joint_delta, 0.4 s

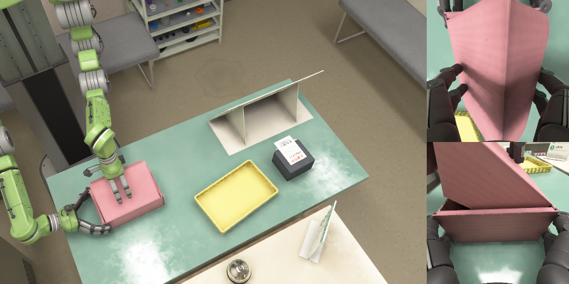R joints 7 14 40 19 103 -104 15, 573 -23 890, 8 94 -34, 100 -8 0, 126, tips 19 -85 138, 18 82 140, -18 79 143, -18 -84 140. L joints -16 -7 67 52 43 -128 56, 553 69 959, 19 -2 -98, -98 8 -19, 112, tips 19 64 147, 18 -64 148, -18 -60 147, -18 59 147. Torso joints 753. Base. Camera 1248 -12 2266, -44 30 -85, 53 85 3

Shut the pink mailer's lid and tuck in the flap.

R500499500500499501500500t500504502i500495502m500474507r500531510 L501504499495503497501481t500489502i500514503m500517502r500486502 B500500500
